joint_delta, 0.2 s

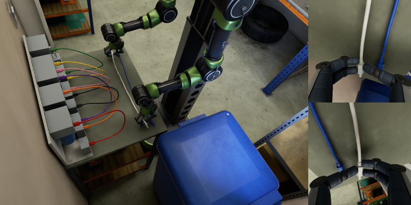R joints 5 -16 96 -9 -109 8, 317 -288 23, 18 -24 -95, 97 -13 21, 6, tips 0 -11 127, 12 12 130, -12 12 131. L joints -5 -15 96 -6 -108 12, 329 243 23, 22 21 -95, -97 -5 -23, 6, tips 0 14 127, 12 -8 131, -12 -10 131. Torso joints 776. Base. Camera 640 678 1084, -33 -42 -84, -89 43 14

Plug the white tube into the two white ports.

R501498509499493498494t500512493i500489494m500488493 L499498509500493500494t500488493i500511493m500512493 T496 B500500500
